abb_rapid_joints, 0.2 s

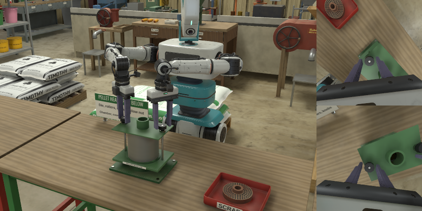R joints 103 14 -97 62 103 -92 74, 565 -86 231, 0 0 -100, 45 90 0, 52. L joints 104 19 -97 69 103 -93 -73, 554 111 238, 0 0 -100, 85 -53 1, 52. Torso joints 382. Base. Camera 1768 793 879, -80 -47 -37, -50 87 -1
T_ROB_R: MoveAbsJ [103.0,13.6,-97.3,61.8,103.1,-92.3,74.2], vmax, fine, tool0;
T_ROB_R: g_MoveTo 52.3;
T_ROB_L: MoveAbsJ [104.0,19.3,-96.7,68.5,103.0,-92.6,-73.3], vmax, fine, tool0;
T_ROB_L: g_MoveTo 52.3;
Set_torso [382.3];
Set_base [0.0,0.0,0.0];

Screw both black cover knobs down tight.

T_ROB_R: MoveAbsJ [101.8,13.6,-95.1,61.7,101.2,-93.4,46.3], vmax, fine, tool0;
T_ROB_L: MoveAbsJ [104.3,19.2,-97.4,68.2,103.8,-92.2,-45.7], vmax, fine, tool0;
